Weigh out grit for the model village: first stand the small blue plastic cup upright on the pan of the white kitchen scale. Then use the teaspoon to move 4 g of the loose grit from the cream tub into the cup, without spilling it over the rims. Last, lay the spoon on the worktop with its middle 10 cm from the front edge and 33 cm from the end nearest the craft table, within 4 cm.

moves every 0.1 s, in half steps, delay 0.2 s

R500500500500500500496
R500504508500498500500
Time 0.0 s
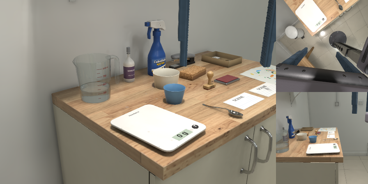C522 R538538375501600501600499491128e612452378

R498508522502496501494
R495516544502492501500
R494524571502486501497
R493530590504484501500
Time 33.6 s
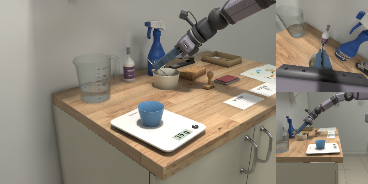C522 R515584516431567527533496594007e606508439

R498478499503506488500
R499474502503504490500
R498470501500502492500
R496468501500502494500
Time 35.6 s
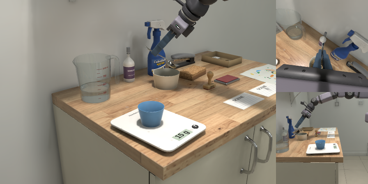C522 R514571517443576532537488592007e602503436

R484492456496494491500
R480492446497492489500
R479492438495488488500
R476494426495484488500
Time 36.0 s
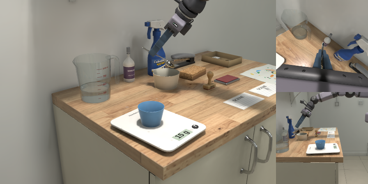C522 R511569509446579528532488594007e601501434

R473500415496480486500
R470504404496476484500
R470510395494472484500
R470512389494470486500
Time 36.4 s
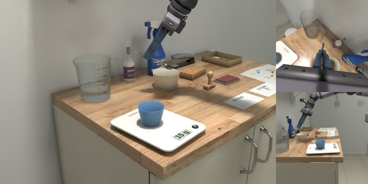C522 R506569492451585519519488598007e597496428

R472512388496470486500
R474510388496468486500
R474512388494468484500
R476512389494470486500
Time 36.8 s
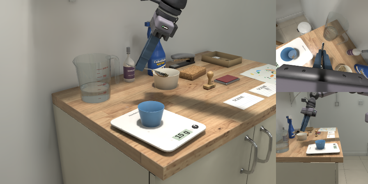C522 R500571468458590506495491599007e592494421

R480512392495470488500
R484506397496468493500
R488506405495470496500
R492502414493472502500
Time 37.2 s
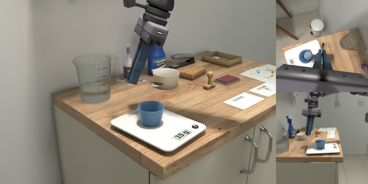C522 R495573445467594494472496596007e586498414

R495502424492472506500
R497498439491476510500
R499496452489480516500
R502494471486488521500
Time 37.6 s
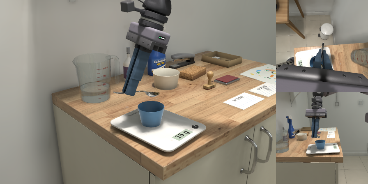C522 R493574427467593483452499588007e585493408

R503492488484494525500
R506490500481498528500
R508488507481500528500
R508486509481500528500
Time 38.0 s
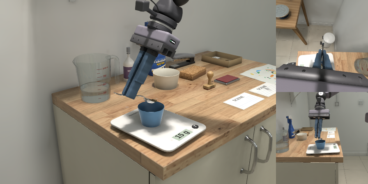C522 R493573421457586472445500584007e588486409

R508486509481500530500
R510486507481500530500
R514484508483500530500
R514484508483500530500
